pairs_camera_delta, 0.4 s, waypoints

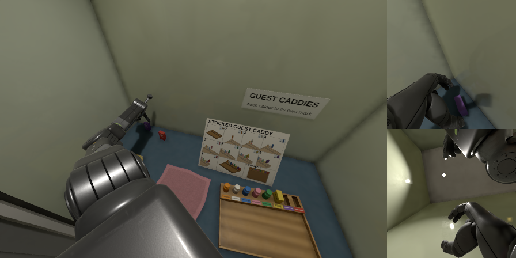R 364 254 87, 68 -73 -2, -54 -49 -69, 50, tips 15 14 124, 24 79 125, 6 80 125, -10 40 66, -22 39 59. L -353 -72 926, 16 51 85, 87 34 -37, 74, tips 15 -3 125, 23 -91 126, 6 -91 126, -10 -40 66, -21 -39 60. Base. Head 48 43. Camera 688, 0 -73 -68

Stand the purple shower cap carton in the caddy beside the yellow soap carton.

R: position x=+0 y=+1 z=-1 thumb thumb_x=+0 thumb_y=+0 thumb_z=+0 index index_x=+0 index_y=+0 index_z=-1 ring ring_x=+0 ring_y=+0 ring_z=+0 little little_x=+0 little_y=+0 little_z=+0 | L: position x=-2 y=-8 z=+7 rotation rx=+0.1 ry=-0.2 rz=-0.1 grip=+1 thumb thumb_x=+0 thumb_y=+0 thumb_z=+0 index index_x=+0 index_y=+0 index_z=+0 middle middle_x=+0 middle_y=+0 middle_z=+0 ring ring_x=+0 ring_y=+0 ring_z=+0 little little_x=+0 little_y=+0 little_z=+0 | base forward=+0 left=+0 turn_left=+0.0
